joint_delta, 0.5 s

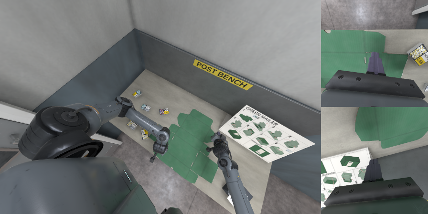R joints 39 31 -76 75 -5 -33 76, 615 -134 125, 68 18 -71, -19 98 6, 0. L joints 27 26 -81 101 -72 -57 153, 220 74 70, 0 -1 -100, -7 100 -1, 0. Torso joints 632. Base. Camera 199 45 942, 26 30 -92, 76 -65 0

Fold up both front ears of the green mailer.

R495576490600181487736505 L500500501501496500503500 T499 B500500500
